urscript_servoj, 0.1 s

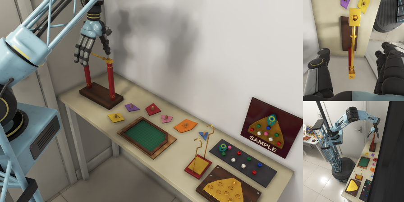R joints 42 53 61 103 131 -62 61, 698 2 1019, -9 4 -99, -92 38 10, 142, tips 0 -86 179, 30 91 178, 0 80 181, -30 91 178. Torso joints 585. Camera -355 -544 1635, 77 19 -61, 25 -97 1
servoj([0.7391, 0.9294, 1.0698, 1.7940, 2.2897, -1.0853, 1.0568])
rq_move(17)
set_thumb([0.000, -0.086, 0.179])
set_index([0.030, 0.091, 0.178])
set_middle([0.000, 0.080, 0.181])
set_ring([-0.030, 0.091, 0.178])
set_torso([0.585])

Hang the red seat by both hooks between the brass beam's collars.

rq_move(0)
set_thumb([0.000, -0.093, 0.176])
set_middle([0.000, 0.091, 0.178])
set_ring([-0.030, 0.090, 0.178])
